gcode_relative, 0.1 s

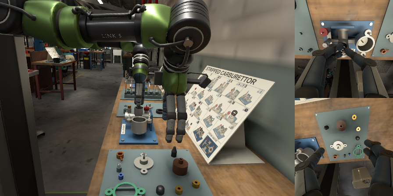R 481 -248 147, 0 0 -100, 0 -100 0, 99, tips 0 -59 145, 12 57 147, -12 57 147. L 410 12 120, 0 3 -100, -7 -100 -3, 3, tips 0 11 145, 12 -9 147, -12 -10 147. Base. Camera 388 -641 331, 8 96 -28, 100 -7 6

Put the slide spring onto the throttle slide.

T1 G91 G1 X0.0 Y0.0 Z0.0 A0.0 B0.0 C0.0 S99.2
T2 G91 G1 X0.0 Y0.5 Z-4.7 A0.0 B0.0 C0.0 S0.0
